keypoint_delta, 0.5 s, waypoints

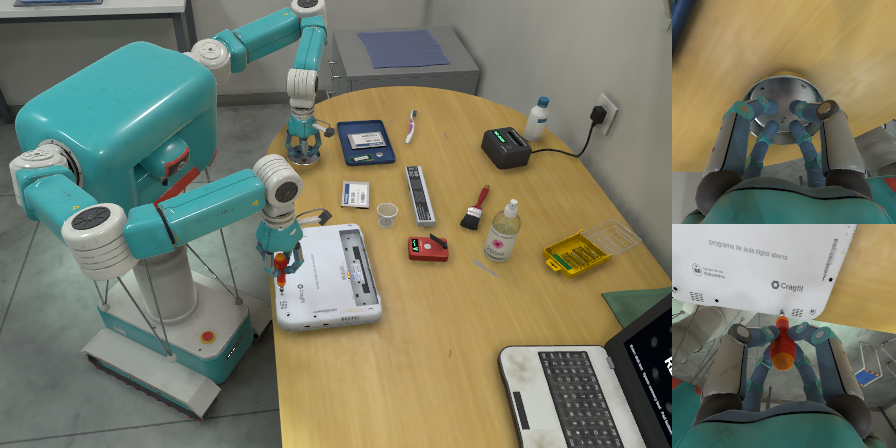R -85 799 706, -1 100 -1, -44 -1 -90, 17, tips 0 -16 122, 14 0 122, 0 14 122, -17 0 122. L -64 899 1207, 0 100 0, 16 0 -99, 22, tips 0 17 123, 18 0 123, 0 -18 123, -18 0 123. Base. Camera 1674, 2 69 72, 100 -3 0

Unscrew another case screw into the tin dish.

R498504503479499485532499511t500531476i461506464m505459460r540507465 L500500500500500496499500505t500500500i500500500m500500500r500500500 B500500500
